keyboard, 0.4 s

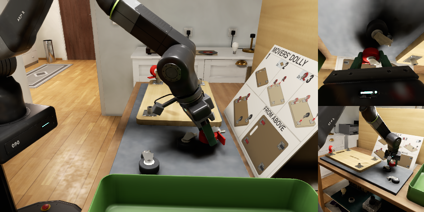R 134 338 571, 42 90 9, -24 2 97, 49. Camera 400, 0 40 92, 100 0 0

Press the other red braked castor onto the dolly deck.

> d9 r37 w91 k17 q16 j4 x13
